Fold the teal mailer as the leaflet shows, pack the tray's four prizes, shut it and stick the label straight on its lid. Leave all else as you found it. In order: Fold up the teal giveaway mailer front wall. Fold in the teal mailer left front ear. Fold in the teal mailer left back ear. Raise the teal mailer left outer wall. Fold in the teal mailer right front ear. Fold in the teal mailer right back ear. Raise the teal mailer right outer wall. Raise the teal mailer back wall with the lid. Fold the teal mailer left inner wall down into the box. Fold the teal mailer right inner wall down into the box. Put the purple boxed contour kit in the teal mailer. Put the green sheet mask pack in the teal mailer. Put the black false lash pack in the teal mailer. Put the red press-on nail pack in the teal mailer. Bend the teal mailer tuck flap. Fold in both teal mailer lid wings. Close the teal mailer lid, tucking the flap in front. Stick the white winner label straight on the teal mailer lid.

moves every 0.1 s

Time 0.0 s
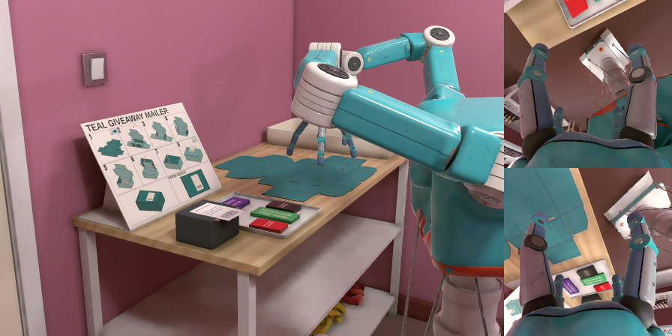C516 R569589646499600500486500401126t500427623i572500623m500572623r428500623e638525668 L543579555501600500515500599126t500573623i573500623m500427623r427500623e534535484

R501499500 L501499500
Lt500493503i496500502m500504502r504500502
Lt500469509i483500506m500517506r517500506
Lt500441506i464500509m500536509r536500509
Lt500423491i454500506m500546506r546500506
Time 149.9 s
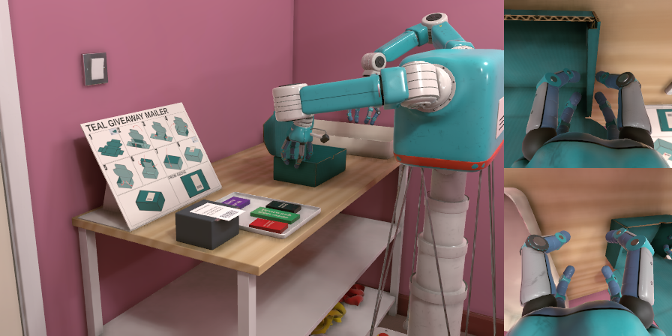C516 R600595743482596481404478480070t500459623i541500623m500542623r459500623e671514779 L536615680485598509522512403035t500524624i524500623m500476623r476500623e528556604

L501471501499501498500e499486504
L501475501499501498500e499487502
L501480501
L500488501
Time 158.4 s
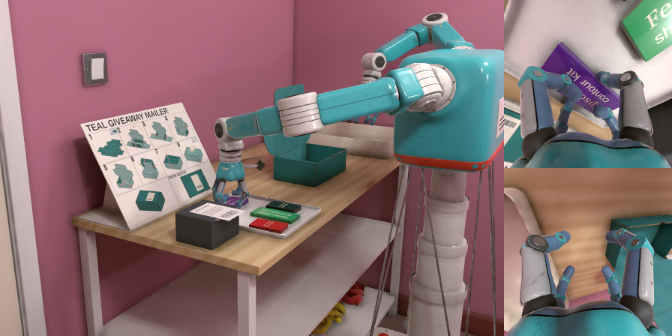C516 R600595743482596481405478480070t500459623i541500623m500542623r459500623e671514779 L487631615500600500587500450052t500525622i519500591m500459627r480500591e530557560

L502481501
L507474508
L516472516
L525476524500501500500
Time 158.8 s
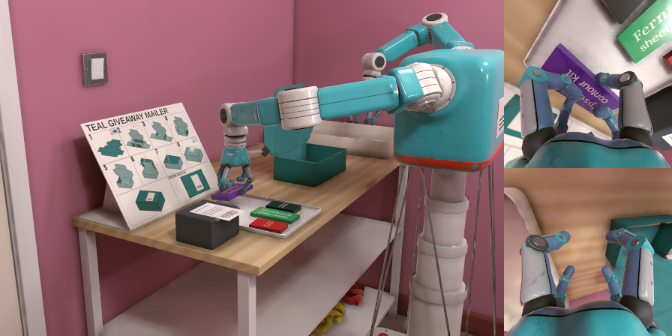C516 R600595743482596481404478480070t500459623i541500623m500542623r459500623e671514779 L491620620500600500586500450052t500523622i519500591m500457628r480500591e530553559

L531482530
L534485533
L534485534
L534485534500501500500e494497521
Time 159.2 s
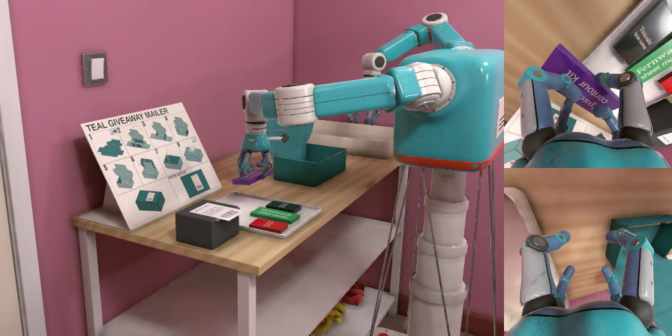C516 R600595743482596481404478480070t500459623i541500623m500542623r459500623e671514779 L506614635500600500586500449052t500523621i519500591m500457628r480500591e528552564

L534485533e494495523
L534486534
L534487534500501499500
L531489536
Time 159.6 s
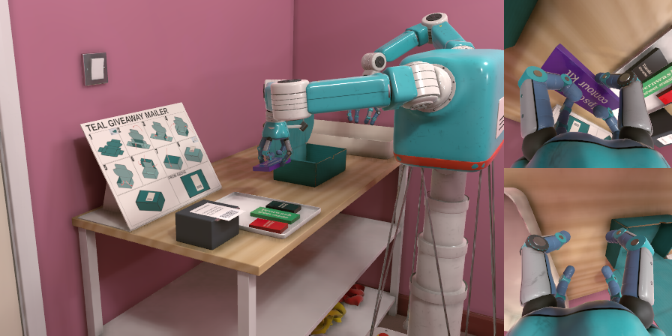C516 R600595743482596481404478480070t500459623i541500623m500542623r459500623e671514779 L521608650500600499585499448052t500523621i519500591m500457628r480500591e526551576

L530492539
L528495541
L526497542501501501500
L525498542
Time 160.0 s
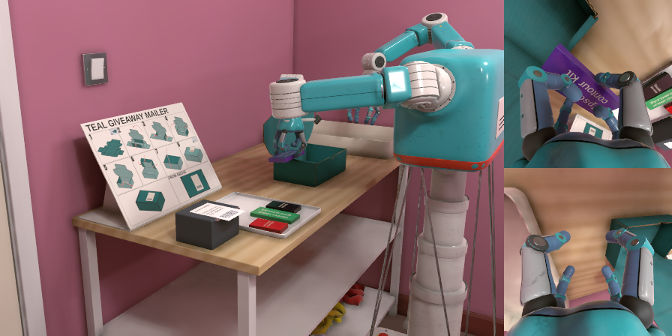C516 R600595743482596481404478480070t500459623i541500623m500542623r459500623e671514779 L533607668500600500585500447052t500523621i519500591m500457628r480500591e525553593

L526498542
L525497542e510499544
L525498542e513498544
L524498539e515499541
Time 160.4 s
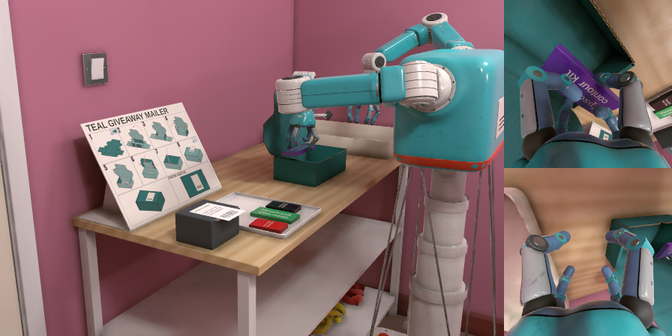C516 R600595743482596481404478480070t500459623i541500623m500542623r459500623e671514779 L544607687500600500585500447052t500523621i519500591m500457628r480500591e530553613

L522498535
L519498531
L516498527500501500500
L513498522
